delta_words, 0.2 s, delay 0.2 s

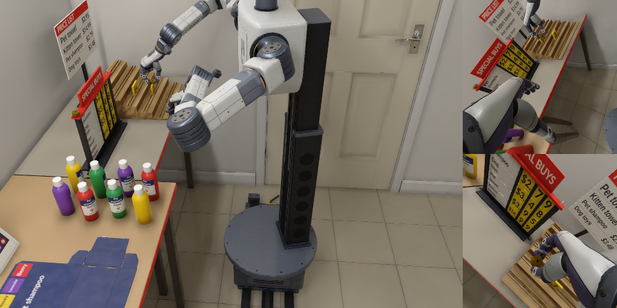R -369 874 1679, 0 100 0, -99 0 -14, 20, tips 15 27 125, 24 62 126, 7 61 125, -10 40 59, -20 38 54. L -189 855 1356, -1 100 0, 74 0 -67, 96, tips 15 12 123, 21 -106 124, 4 -106 125, -13 -107 122, -28 -104 102. Base. Camera 1855, -1 61 79, 100 2 0

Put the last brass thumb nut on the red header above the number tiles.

R left 55 up 60 near 13 ccw 4 close 15t501510498i499495499m500496499r500499500l501500500 L right 0 B500500500
